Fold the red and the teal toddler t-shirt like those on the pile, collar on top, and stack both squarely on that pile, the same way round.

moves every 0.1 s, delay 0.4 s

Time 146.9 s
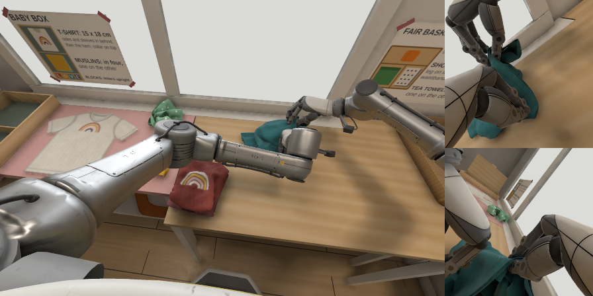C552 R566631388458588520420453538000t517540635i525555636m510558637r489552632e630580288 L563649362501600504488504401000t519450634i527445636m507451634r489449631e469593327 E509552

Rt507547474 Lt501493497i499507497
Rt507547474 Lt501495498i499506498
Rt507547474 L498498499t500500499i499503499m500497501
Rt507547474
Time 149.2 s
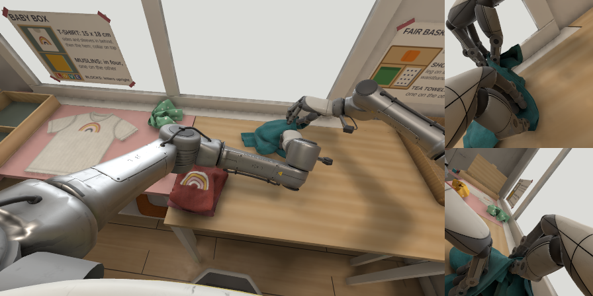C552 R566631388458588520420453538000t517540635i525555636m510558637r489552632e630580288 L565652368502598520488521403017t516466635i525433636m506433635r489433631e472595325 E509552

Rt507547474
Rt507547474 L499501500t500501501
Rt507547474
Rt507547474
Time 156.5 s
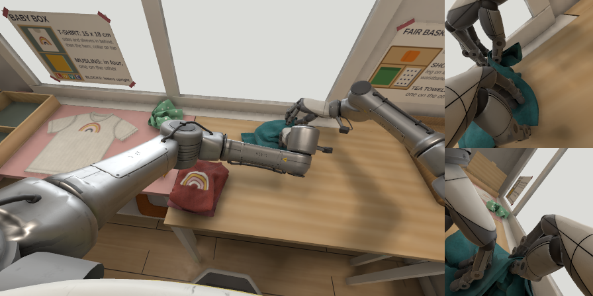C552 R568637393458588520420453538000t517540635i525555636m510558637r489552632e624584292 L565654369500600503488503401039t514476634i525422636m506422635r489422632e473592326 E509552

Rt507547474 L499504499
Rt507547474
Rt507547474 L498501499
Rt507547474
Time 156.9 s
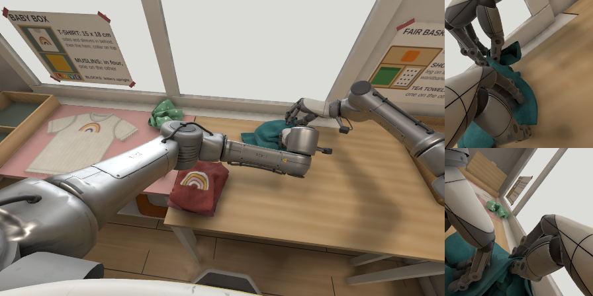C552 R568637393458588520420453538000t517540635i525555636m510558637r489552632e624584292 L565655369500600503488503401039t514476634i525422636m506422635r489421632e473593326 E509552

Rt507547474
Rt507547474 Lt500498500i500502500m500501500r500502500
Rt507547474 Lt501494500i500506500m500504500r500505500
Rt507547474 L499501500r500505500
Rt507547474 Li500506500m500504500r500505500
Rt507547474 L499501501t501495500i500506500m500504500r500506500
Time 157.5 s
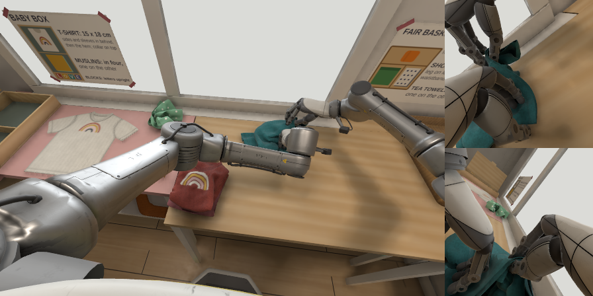C552 R568637393458588520420453538000t517540635i525555636m510558637r489552632e624584292 L565655369500600503488503401039t514476634i525422636m506422635r489422632e474593326 E509552

Rt507547474 Li500506500m500504500r500506500
Rt507547474 L498501500t501495500i500506500m500504501r500506500
Rt507547474 L498501500t501495500i500506500m500504501r500506500
Rt507547474 Lt501495500i500507500m500505500r500506500
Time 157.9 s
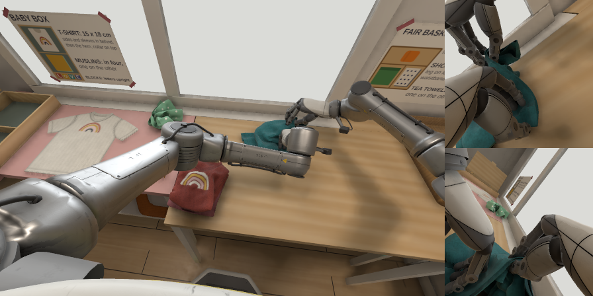C552 R568637393458588520420453538000t517540635i525555636m510558637r489552632e624584292 L565655369500600503487503401029t515472634i525428636m506426635r489427632e474593326 E509552

Rt507547474 L499501500t501495500i500507500m500506500r500506500
Rt507547474 L499501500t501495500i500507499m500505500r500506500
Rt507547474 Lt501495500i500507499m500505500r500506500
Rt507547474 L499501500t501495500i500507499m500505500r500506499
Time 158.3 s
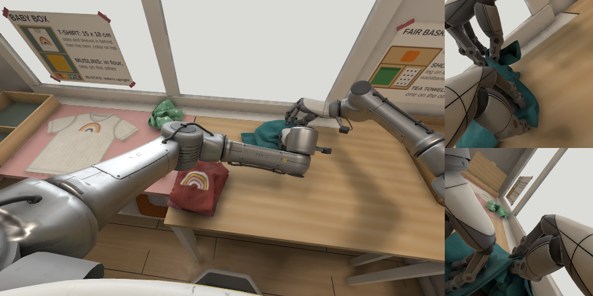C552 R568637393458588520420453538000t517540635i525555636m510558637r489552632e624584292 L565655370500600503488503401018t516467634i525435636m506432636r489435632e474593326 E509552

Rt507547474 L499501500t501495500m500505500r500506499
Rt507547474 Lt501495500i499505499m500505500r500505500
Rt507547474 L499501500t501494500m500505500
Rt507547474 Lt501493499m500505500r500502500
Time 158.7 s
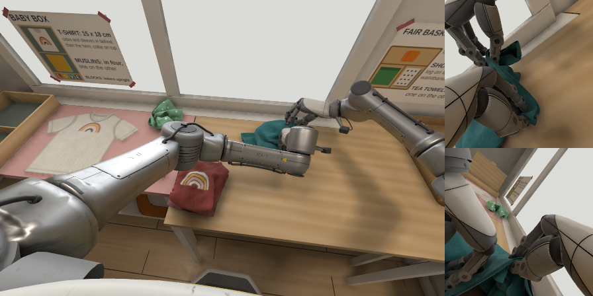C552 R568637393458588520420453538000t517540635i525555636m510558637r489552632e624584292 L565655370500600504488504401005t517461635i525443636m506438635r489442632e474593326 E509552

Rt507547474 Lt502491499m500505500
Rt507547474 Lt502487496i498505498m500503498
Rt507547474 Lt504470488i496515494m500507496
Rt507547474 Lt506455476i493524488m499512492
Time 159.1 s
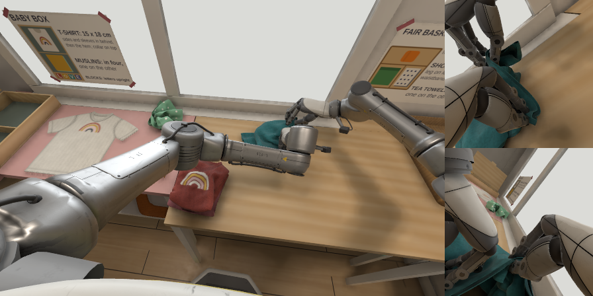C552 R568637393458588520420453538000t517540635i525555636m510558637r489552632e624584293 L565655371500600503488503401000t517460636i525446636m506444636r489448632e474593326 E509552

Rt507547474 Lt507452472i492527486m499514492
Rt507547474 Lt507452472
Rt507547474 Lt507453472
Rt507547474 Lt507453473m502510494
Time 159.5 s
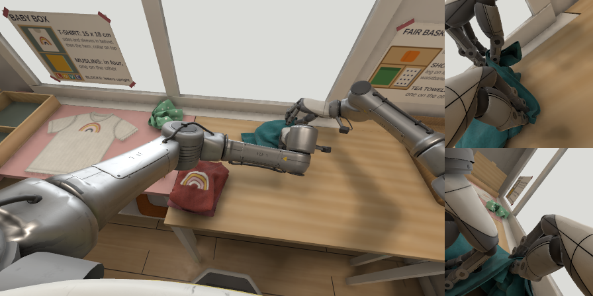C552 R568637393458588520420453538000t517540635i525555636m510558637r489552632e624584293 L565655371500600503488503401000t517458636i527446636m507445636r489448632e474593326 E509552

Rt507547474 Lt507453473
Rt507547474 Lt507453473
Rt507547474 Lt507453473m499511494
Rt507547474 Lt507453473
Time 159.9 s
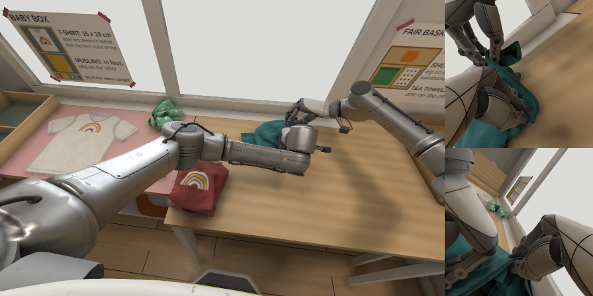C552 R568637393458588520420453538000t517540635i525555636m510558637r489552632e624584293 L565655371500600503488503401000t517457635i526446636m503449634r489450631e474593326 E509552

Rt507547474 Lt507453473
Rt507547474 Lt507453473
Rt507547474 L499498498t507453473
Rt507547474 L498495497t507453473
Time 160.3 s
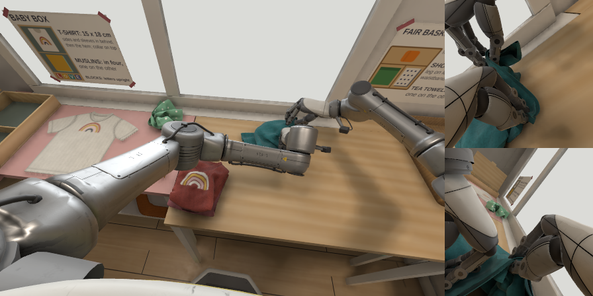C552 R568637393458588520420453538000t517540635i525555636m510558637r489552632e624584292 L565655371500600503488503401000t517457635i526446636m504448634r489449631e474593326 E509552

Rt507547474 L497489496501500500500t507453473
Rt507547474 L496484495t507453473
Rt507547474 L496481493502500499500t507453473e496492506
Rt507547474 L496480492t507453473
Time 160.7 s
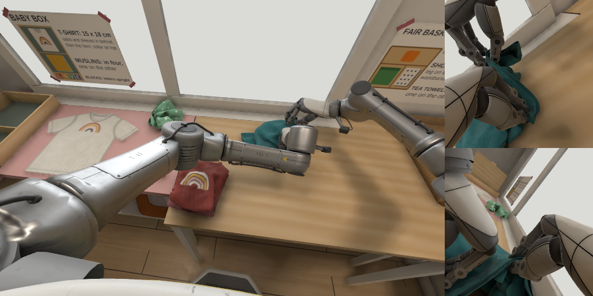C552 R568637393458588520420453538000t517540635i525555636m510558637r489552632e624584292 L565655370500600503488503401000t517457635i526445636m503449633r489450631e474593326 E509552

Rt507547474 L494481492502500500500t507453473
Rt507547474 L493482492503500500500t507453473
Rt507547474 L493481491503500500500t507453473
Rt507547474 L491481491503500500500t507453473
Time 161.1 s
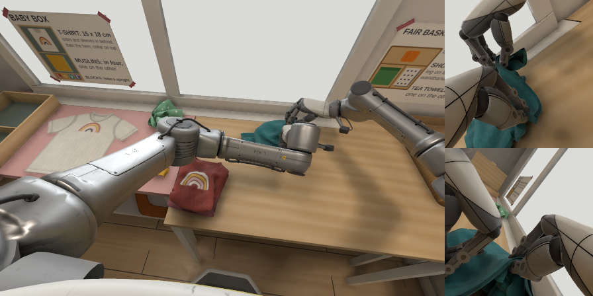C552 R568637393458588520420453538000t517540635i525555636m510558637r489552632e624584292 L564648368501600506488506401000t517456635i526445636m503449633r489450631e472591327 E509552

Rt507547473 L491483492503500500500t507453473
Rt507547473 L491485492502500500500t507454473
Rt507547474 L492488493502500500500t507454473e495495504
Rt507547474 L494491494t507454473
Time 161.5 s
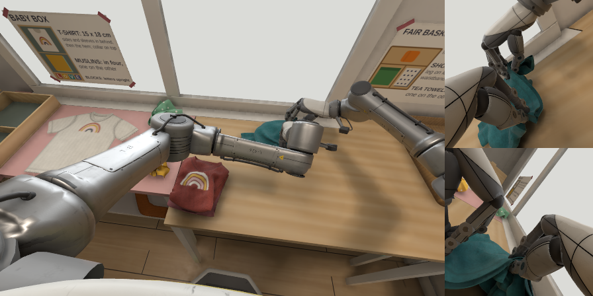C552 R568637393458588520420453538000t517540635i525555636m510558637r489552632e624584292 L561640365501600510488510401000t517456635i526445636m503449634r489450631e468590329 E509552

Rt507547474 L496495496t507454473
Rt507547473 Lt507454473
Rt507547473 Lt507454473
Rt507547474 Lt507454473
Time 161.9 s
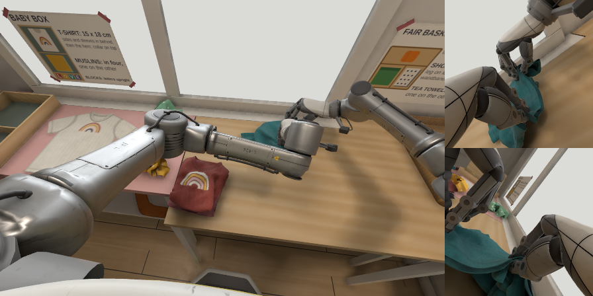C552 R568637393458588520420453538000t517540635i525555636m510558637r489552632e624584292 L558635362502599514488514402000t517456635i526445636m503449634r489450631e465588331 E509552

Rt507547474 Lt507454473
Rt507547474 Lt507454473
Rt507547473 Lt507454473
Rt507547473 Lt507454473
Rt507547474 Lt507454473
Rt507547474 Lt507454473
Rt507547474 Lt507454473
Rt507547473 Lt507454473
Rt507547473 Lt507454473
R500497498t507547474 L498497499501500500500t507454473
R502492497500502500500t507547474 L496493499501501500500t507454473
R505486495500504500500t507547474e510491495 L494488499501502500500t507454473
R507481492500505499500t507547473e516485491 L492483499502504499500t507454473
R509476490500507499500t507547473 L491479499502505499500t507454473
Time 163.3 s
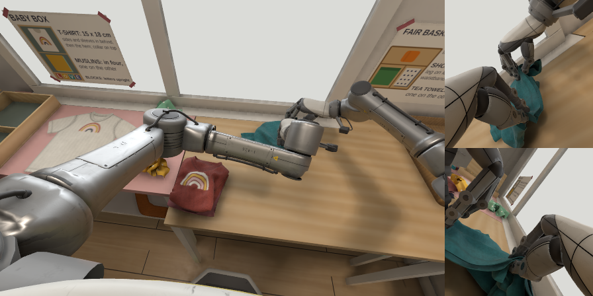C552 R568637393458588520420453538000t517540635i525555636m510558637r489552632e624584292 L558634362502599513488513402000t517456635i526445636m503449634r489450631e464588332 E509552

R510473489500508500500t507547474 L489477500502505499500t507454473
R510472488500508500500t507547474 L489476500502505499500t507454473
R510473488499508500500t507547473 L490475500502505500500t507454473e487485508
R509472488499508499500t507547473 L490475500502505500500t507454473e488484508
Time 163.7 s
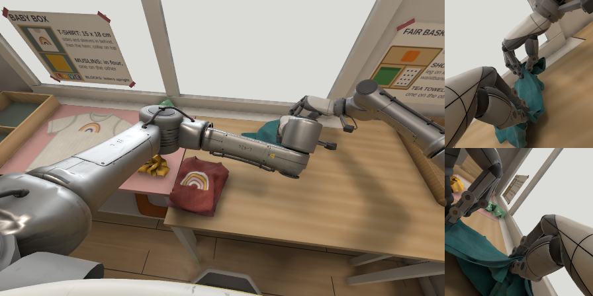C552 R570632391459589522422454542000t517540635i525555636m510558637r489552632e630579289 L556629362503599515484516402000t517456635i526445636m503449634r489450631e461586333 E509552

R508472488500508499500t507547473 L491475501502505500500t507454473e488485507
R507472488500507500500t507547473 L491475501502505499500t507454473e488486506
R507472487499507500500t507547473 L493474500503505499500t507454473
R506472487499508499500t507547473e510463487 L493474500503506499500t507454473
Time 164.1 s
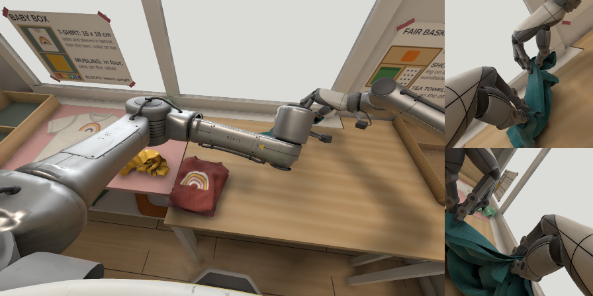C552 R576620387463589526427454551000t517540635i526555636m510558637r489552632e639570281 L552619362505598518477519405000t517456635i526445636m503449634r489450631e454581336 E509552

R506472488500509499500t507547473e508460490 L493474500502506499500t507454473
R505472488500508499500t507547474m495483491 L494473500502505499500t507454473
R504472487499508500500t507547474 L495474500503505499500t507454473
R503472486499509500500t507547473 L495473501503506499500t507454473
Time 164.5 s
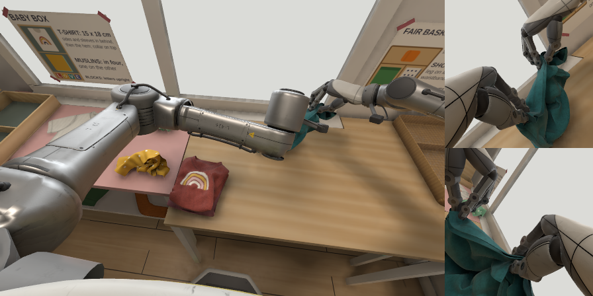C552 R580609382467590529433456560000t517540635i526555636m510558637r489552632e646556274 L549608363507597522470523407000t517456635i526445636m503449634r489450631e449575339 E509552

R503472485500509500500t507547473 L495473501502506498500t507454473
R502472485500508500500t507547474 L495473501502506498500t507454473e488484503
R502473485500508500500t507547474 L495472501503506498500t507454473e489483503
R501473485500509500500t507547474 L495472502503505499500t507454473e490483503
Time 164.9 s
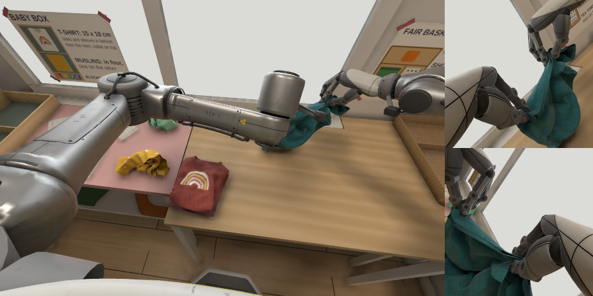C552 R583597377472590533441457568000t517540635i526555636m510558637r489552632e649539267 L547597364510596525462527411000t517456635i526445636m503449634r489450631e444569341 E509552

R502472485500509500500t507547474 L496472502503506499500t507454473
R502472485500508500500t507547474 L496472502503506498500t507454473
R500474486500507500500t507547474 L497473502502505498500t507454473
R500478488500506500500t507547474 L497477502502504499500t507454473
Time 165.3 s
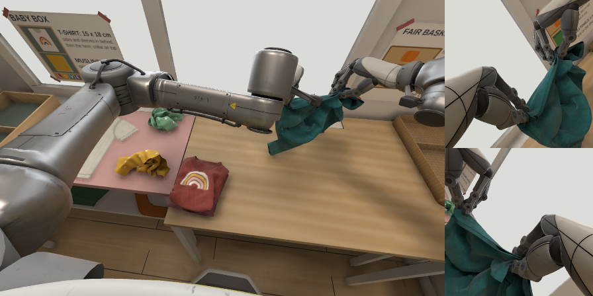C552 R585585371477590536450457576000t517540635i526555636m510558637r489552632e652539258 L546585365515595527455531416000t517456635i526445636m503449634r489450631e439562342 E509552

R500484491500505500500t507547474 L497483501502503499500t507454473
R500490494499503500500t507547473 L498489501501502499500t507454473
R499495497t507547473 Lt507454473
R499498498t507547474 Lt507454473
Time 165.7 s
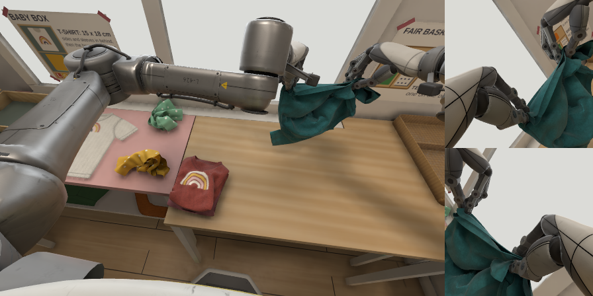C552 R586573366481590538460457581000t517540635i526555636m510558637r489552632e654536251 L545573366520593530449536422000t517456635i526445636m503449634r489450631e435555343 E509552

Rt507547474 Lt507454473
Rt507547474 Lt507454473
Rt507547473 Lt507454473
R499497499t507547473e500500503 L497497499t507454473e499496500
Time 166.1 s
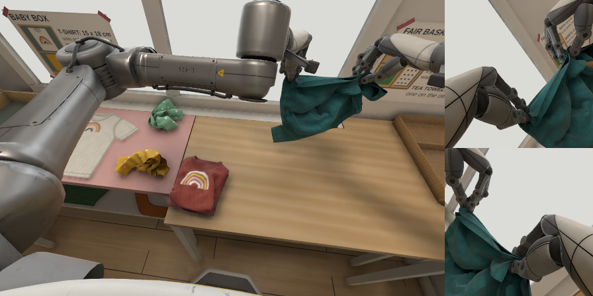C552 R587568363483591539465458584000t517540635i526555636m510558637r489552632e654533249 L545568367522593530447537424000t517456635i526445636m503449634r489450631e434553343 E509552

R499491499t507547473e500494503 L497491499t507454473e499490500
R499484499t507547474e500486503 L498484499t507454473e500485500
R499478499t507547474e500480503 L498479499t507454473e501480500
R499473499t507547473e499477503 L498474499t507454473e501476500
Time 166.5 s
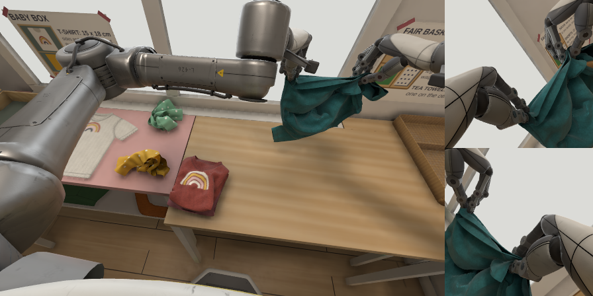C552 R587568363483591539465458584000t517540635i526555636m510558637r489552632e654533249 L545568367522593530447537424000t517456635i526445636m503449634r489450631e434553343 E509552

R500474499t507547473e499478502 L498474499t507454473e501477500
R500480499t507547473e500482502 L498480500t507454473e500482500
R500481499t507547474e500482503 L498480500t507454473e500482500
R499479499t507547474e500480503 L498479500t507454473e500480500
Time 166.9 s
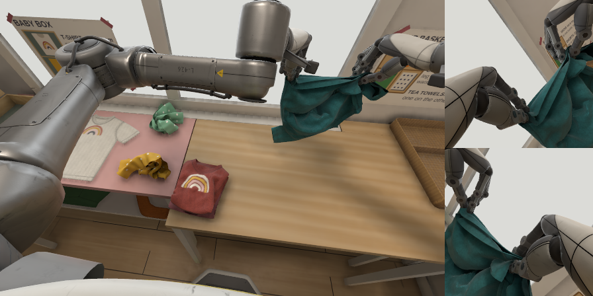C552 R587568363483591539465458583000t517540635i526555636m510558637r489552632e654534249 L545568366522593530447537424000t517456635i526445636m503449634r489450631e434552343 E509552

R499478499t507547473e500479503 L497478499t507454473e500479500
R499477499t507547473e500479503 L497477499t507454473e500479500
R499477499t507547473e500479503 L497478499t507454473e500480500
R499480499t507547474e500481503 L498481499t507454473e500481500
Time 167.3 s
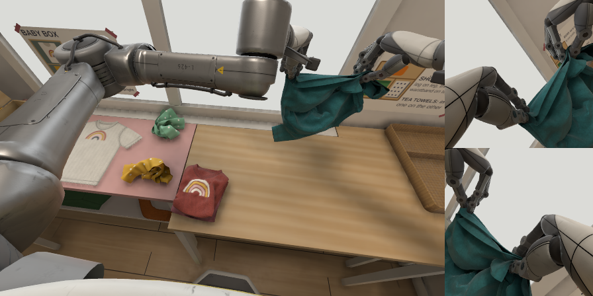C552 R587567363483591539465458583000t517540635i526555636m510558637r489552632e654533249 L545567366522593530447537424000t517456635i526445636m503449634r489450631e434552343 E509552

R499486499t507547474e500485503 L498487500t507454473e500485500
Rt507547473e500493503 L498494500t507454473
R500499499t507547473 Lt507454473
Rt507547473 Lt507454473
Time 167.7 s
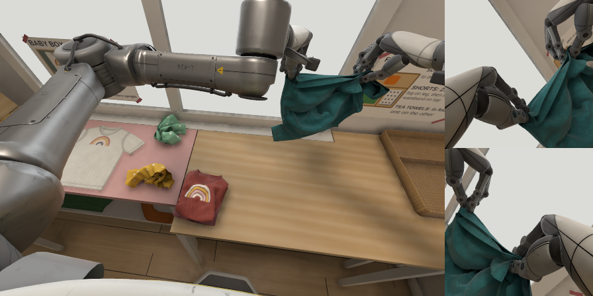C552 R587567363483591539465458583000t517540635i526555636m510558637r489552632e654533249 L545567366522593530447537424000t517455635i526445636m503449634r489450631e434552343 E509552

Rt507547474 Lt507454473
R499499499t507547474 Lt507454473
Rt507547473 Lt507454473
Rt507547473 Lt507454473
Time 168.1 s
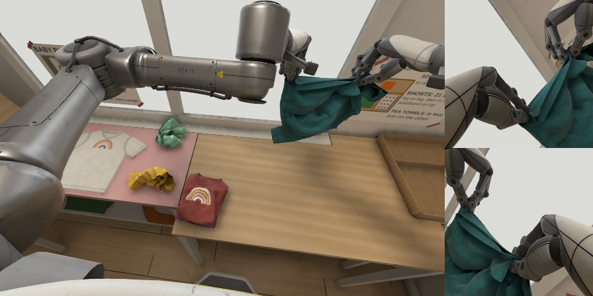C552 R587569363483591539465458583000t517540635i526555636m510558637r489552632e654534249 L545569367522593530447537424000t517455635i526445636m503449634r489450631e434553343 E509552

Rt507547473 Lt507454473
Rt507547474 Lt507454473
Rt507547474 Lt507454473
Rt507547473 Lt507454473
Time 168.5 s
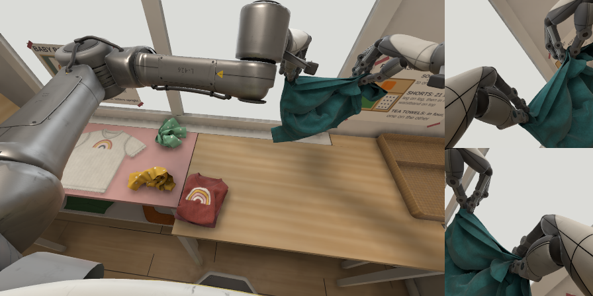C552 R587568363483591539465458583000t517540635i526555636m510558637r489552632e654534249 L545568366522593530447537424000t517455635i526445636m503449634r489450631e434553343 E509552

Rt507547473 Lt507454473
Rt507547473 Lt507454473
Rt507547474 Lt507454473
Rt507547474 Lt507454473
Rt507547473 Lt507454473
Rt507547473 Lt507454473
Rt507547473 Lt507454473
Rt507547473 Lt507454473
Rt507547474 Lt507454473
R499501499t507547474 L498499499t507454473
R499503499500499500500t507547473 L501497499t507454473
R499506500500498500500t507547473 L504495498t507454473
R499510500500496499500t507547473 L508493497t507454473
R499513500500494499500t507547474 L511490497t507454473
R499514500500493500500t507547474 L513488497t507454473
R499515500500493500500t507547474 L514487496t507454473
R498516500501493500500t507547473 L515487496t507454473
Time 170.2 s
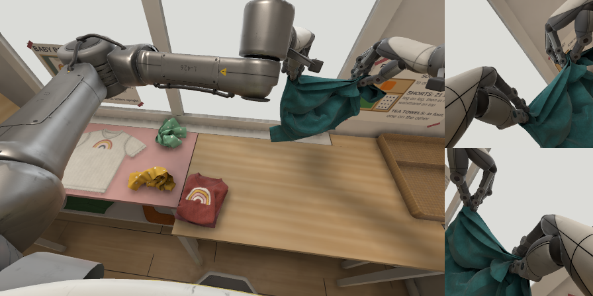C552 R587570363482591538463458583000t517540635i526555636m510558637r489552632e654535249 L547567366522593530447537424000t517455635i526445636m503449634r489450631e435552343 E509552

R498516500500493500500t507547473 L514486496501500500500t507454473
R498516501500493500500t507547473 L514487496t507454473
R498515501500494500500t507547474 L514487496t507454473
R498514500500494499500t507547474 L514488496t507454473
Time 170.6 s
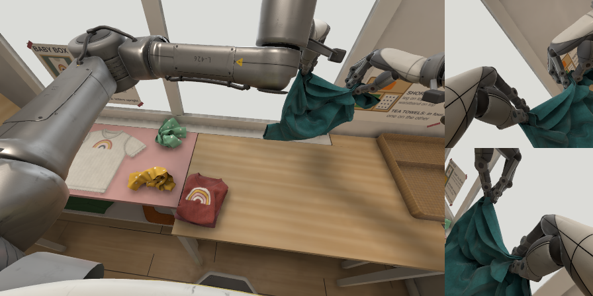C552 R587577364479591537454458578000t517540635i526555636m510558637r489552632e654535250 L553562365521593530447537424000t517455635i526445636m503449634r489450631e442549344 E509552

R498512499500494499500t507547473 L512488497t507455473
R498509499500496500500t507547473e497493509 L508490497t507455473
R498506499500497500500t507547473 L504492497t507455473
R497503499t507547474 L501495498t507454473
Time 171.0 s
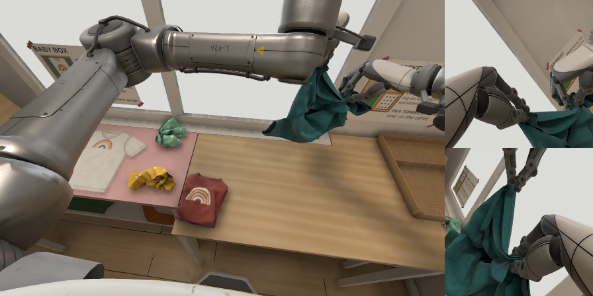C552 R586585364475591534447458573000t517540635i526555636m510558637r489552632e654536252 L560557364521593531447537424000t517455635i526445636m503449634r489450631e450545344 E509552

Rt507547474 Lt507455473
Rt507547473 Lt507455473
Rt507547473 Lt507455473
Rt507547473 Lt507455473
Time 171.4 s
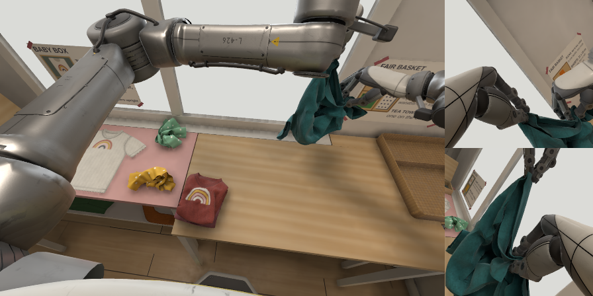C552 R586588365473590533442457569000t517540635i526555636m510558637r489552632e653533254 L564554364521593531447537424000t518455635i526445636m503449634r489450631e454542343 E509552

Rt506542477i493477488m496486492r500503500 Lt507455473
Rt501518492i499500499m497502498r500514502 Lt507455473
Rt496484500i500526502m497524500r500532502 Lt507455473
Rt494466499i500532500m498532499r500533500 Lt507455473
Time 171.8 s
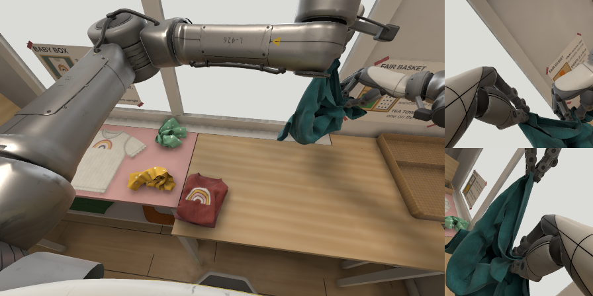C552 R586589365473590533442457570000t517540635i526555636m510558637r489552632e653533254 L564554364521593531447537424000t518455635i526445636m503449634r489450631e455542343 E509552

Rt494460499i499533497m498528498r500521498 Lt507455473
Rt497478499i498519498m498515499r500511498 Lt507455473
Rt499494499i499508499m499505500r500508499 Lt507455473
Rt500501500 Lt507455473
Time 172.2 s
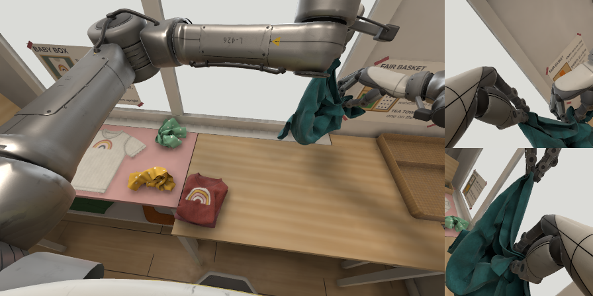C552 R586589365473591533442458570017t516537634i526569638m508572636r488574634e653533254 L564554364521593531447537424000t518455635i526445636m503449634r489450631e455542343 E509552

Rt500502500i500499500 Lt507455473
Lt507455473
Lt507455473
Lt507455473
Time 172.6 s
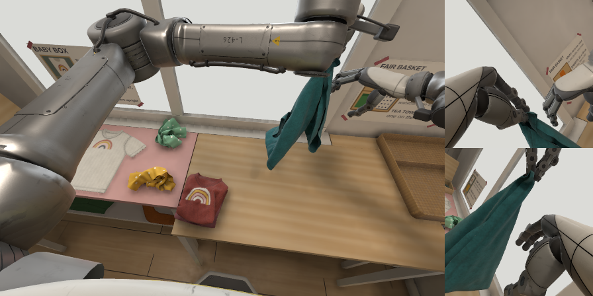C552 R586589365473591533442458570071t511507634i525595635m506594635r488592632e653533254 L564554364521593531447537424000t518455635i526445636m503449634r489450631e455542343 E509552

Lt507455473
Lt507455473
Lt507455473
Lt507455473
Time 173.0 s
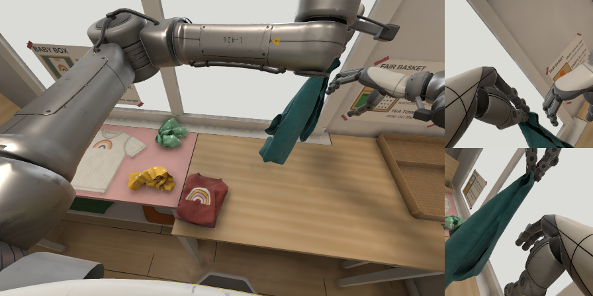C552 R586589365473591533442458570069t512508634i525594635m507594635r488594631e653533254 L564554364521593531447537424000t518455635i526445636m503449634r489450631e455542343 E509552

R499499498 Lt507455473
R501499496 Lt507455473
R503499493501499500500 Lt507455473
R507500490501498500500 Lt507455473
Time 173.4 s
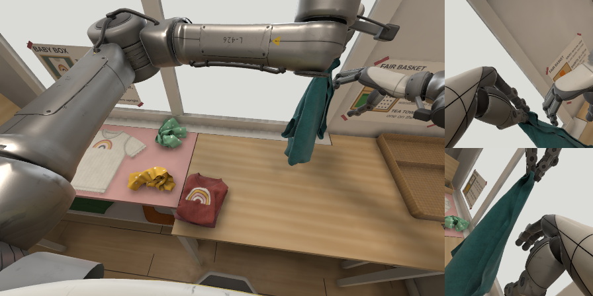C552 R586589365473591533442458570069t512508634i525594635m507594635r488594631e653533254 L564554364521593531447537424000t518455635i526445636m503449634r489450631e455542343 E509552

R510500488501497500500 Lt507455473
R511500487500496501500 Lt507455473
R513501486500496501500 Lt507455473
R514501486501497501500 Lt507455473
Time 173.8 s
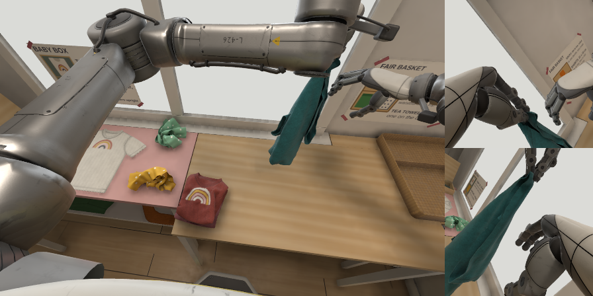C552 R588589363473590533441457569069t512508634i525594635m507594635r488594631e653532253 L564554364521593531447537424000t518455635i526445636m503449634r489450631e455542343 E509552

R515502486501497501500 Lt507455473
R517503486501496501500 Lt507455473
R517506485502495502500 Lt507455473
R518510485502495503500 Lt507455473
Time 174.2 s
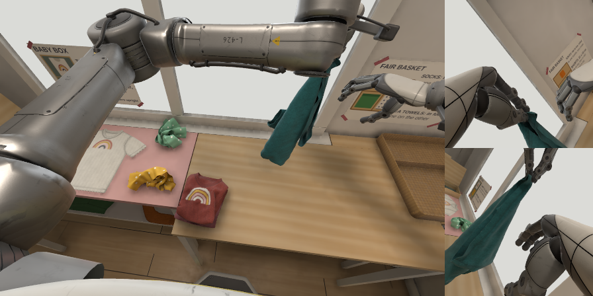C552 R594590358470589533439455565069t512508634i525594635m507594635r488594631e654532247 L564554364521593531447537424000t518455635i526445636m503449634r489450631e455542343 E509552

R520515484502495504500e503525489 Lt507455473
R522519484503495504500e503533488 Lt507455473e500497500
R523521484503495503500e503537488 Lt507455473
R522522484502496503500e501538488 Lt507455473
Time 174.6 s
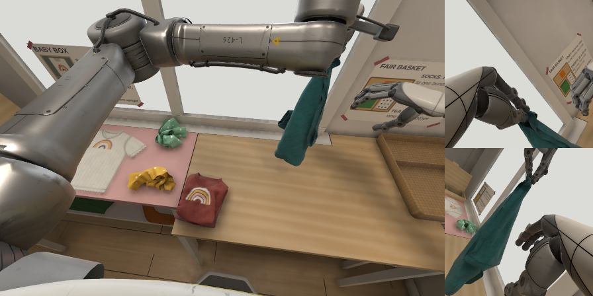C552 R602592352465587534436451560069t512508634i525594635m507594635r488594631e655536240 L564554364521593531447537424000t518455635i526444636m503449634r489450631e455542343 E509552

R519521486501496503500e499539492 Lt507455473
R514516489501497502500e498534493 Lt507455473
R509511493e498523496 Lt507455473
Lt507455473
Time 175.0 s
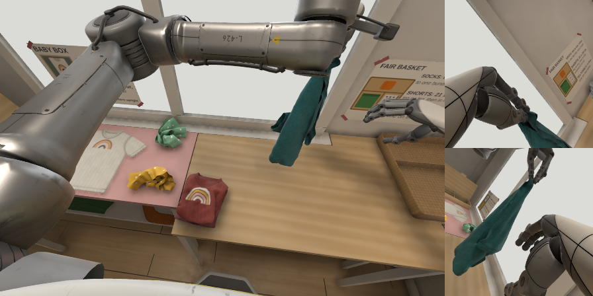C552 R611600346458584536435445553069t512508634i525594635m507594635r488594631e656546234 L564554364521593531447537424000t518455635i526444636m503449634r489450631e454541343 E509552

R499500498 L498499499t507455473
Lt507455473
Lt507455473
R499499499 Lt507455473
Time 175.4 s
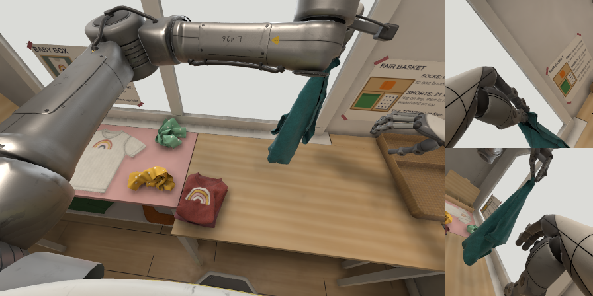C552 R617606342455582536435443550069t512508634i525594635m507594635r488594631e656559230 L564554364521593531447537424000t518455635i526444636m503449634r489450631e454541344 E509552

Lt507455473
Lt507455473
Lt507455473
Lt507455473
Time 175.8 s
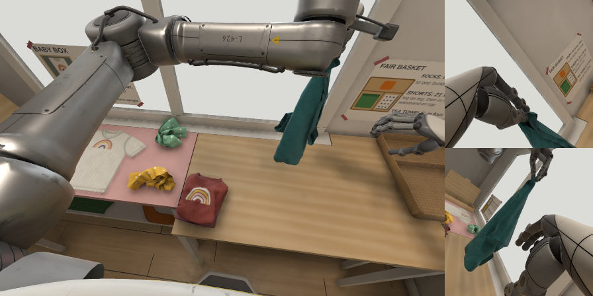C552 R617606342455582535435443550069t512508634i525594635m507594635r488594631e656559230 L564554364521593531447537424000t518455635i526444636m503449634r489450631e454541344 E509552

Lt507455473
Lt507455473
Lt507455473
Lt507455473
